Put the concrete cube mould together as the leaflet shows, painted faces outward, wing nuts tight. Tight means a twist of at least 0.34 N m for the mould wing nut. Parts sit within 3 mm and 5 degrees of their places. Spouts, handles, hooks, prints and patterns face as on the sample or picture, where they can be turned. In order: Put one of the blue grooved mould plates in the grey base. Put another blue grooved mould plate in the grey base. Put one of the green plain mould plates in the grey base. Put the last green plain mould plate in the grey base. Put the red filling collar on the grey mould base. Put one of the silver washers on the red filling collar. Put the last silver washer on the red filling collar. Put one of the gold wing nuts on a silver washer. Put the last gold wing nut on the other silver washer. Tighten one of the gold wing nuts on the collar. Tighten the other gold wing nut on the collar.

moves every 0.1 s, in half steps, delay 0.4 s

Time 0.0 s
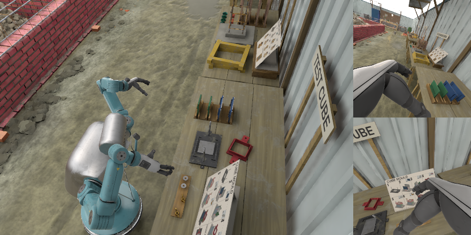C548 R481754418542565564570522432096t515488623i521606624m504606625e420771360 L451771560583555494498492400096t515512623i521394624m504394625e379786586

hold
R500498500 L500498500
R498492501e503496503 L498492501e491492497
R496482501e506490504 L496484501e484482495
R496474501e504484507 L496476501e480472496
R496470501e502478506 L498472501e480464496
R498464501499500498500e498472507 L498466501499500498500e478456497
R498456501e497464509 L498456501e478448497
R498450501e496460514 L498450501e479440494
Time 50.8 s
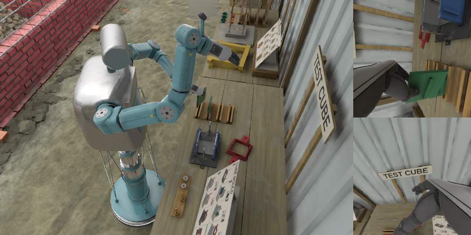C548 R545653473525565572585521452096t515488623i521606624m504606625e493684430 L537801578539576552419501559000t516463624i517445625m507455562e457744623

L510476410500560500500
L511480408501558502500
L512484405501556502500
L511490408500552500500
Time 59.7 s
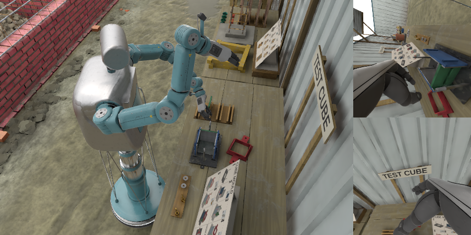C548 R545653471526565572584521451096t515488623i521606624m504606625e492684429 L546803528561577481525504597013t515473624i516433626m507457575e480737608

B504492435
B504492430
B504491427
B505491425
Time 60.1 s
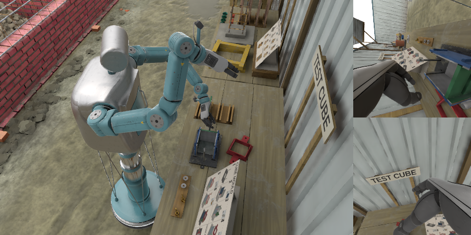C548 R541653453534565568577521440096t515488623i521606624m504606625e483684418 L550803509559577473537504593013t515473624i516433626m507457575e494737597

B505491424
B504491424
B504491427
B504491431
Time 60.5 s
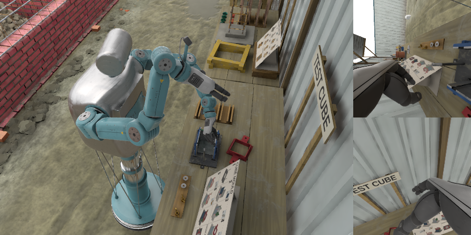C548 R530653424548565559563521425096t515488623i521606624m504606625e465684401 L550803477551577461556504583013t515473624i516433626m507457575e514737574

B504492437
B504493444
B503494452
B502496460
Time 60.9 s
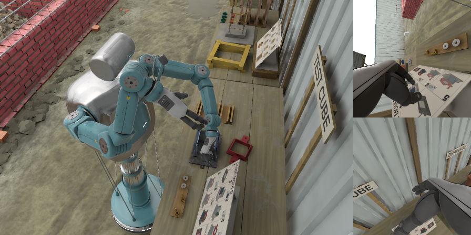C548 R510653395561565546544522413096t515488623i521606624m504606625e442684389 L542803442541577451574504567013t515473624i516433626m507457575e530737545

B502497470
B501498481
B501499492
hold
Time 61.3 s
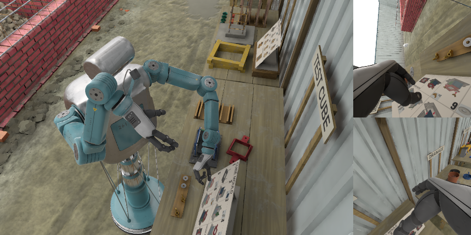C548 R491653377568565535527522406096t515488623i521606624m504606625e423684383 L531803417532577444585504553013t515473624i516433626m507457575e538737521

hold
hold
hold
hold
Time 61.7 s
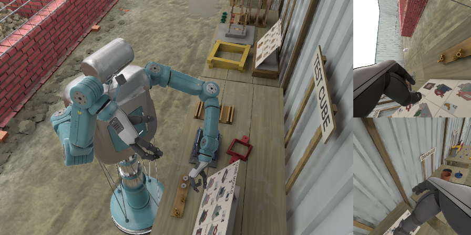C548 R483653371570565530521521405096t515488623i521606624m504606625e416684381 L526803409528577442588504548013t515473624i516433626m507457575e539737512

hold
hold
L502500518500496500500t500503501i500497500
L504502537500492500500
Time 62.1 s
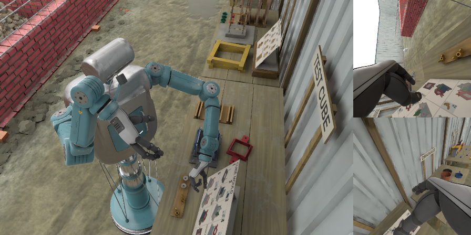C548 R483653372570565530521521405096t515488623i521606624m504606625e416684381 L526803409528577442588504548013t515473624i516433626m507457575e539737512

L508502556500488500500t500503500
L509504571500484500500e510470556
L508504573500482500500e502490569
L504502568501482502500e489520580
L506502568501480502500
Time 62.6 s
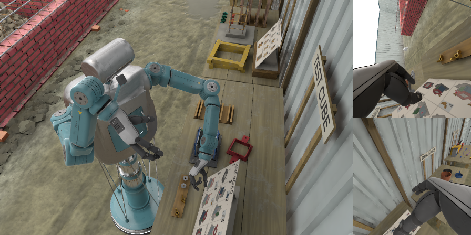C548 R483653371570565530521521405096t515488623i521606624m504606625e416684381 L526803413530577443586504550016t515475625i516431626m507457575e540736515

L510504579500474500500
L512506593501468497500
L514504599501462497500
L514504599500460500500
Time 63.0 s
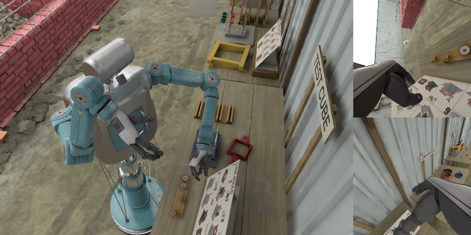C548 R483653372570565530521522405096t515488623i521606624m504606625e416684381 L528803427536577447580504561018t515477624i516430626m507457575e540734529

L514506599500458500500
L514506599502458499500
L514506599502456499500
L514506599500454500500
